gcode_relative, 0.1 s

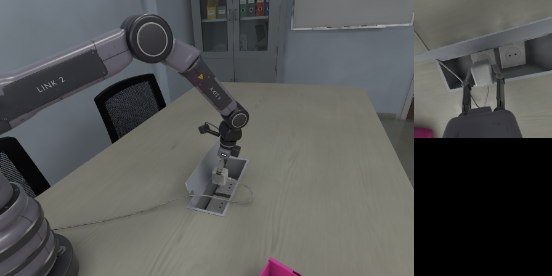R 502 104 798, -17 16 -97, 69 72 0, 35. Camera 256 -449 1237, 32 83 -46, 92 -39 -7

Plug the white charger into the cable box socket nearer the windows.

G91 G1 X0.0 Y0.0 Z0.0 A0.0 B0.0 C0.0 S25.9
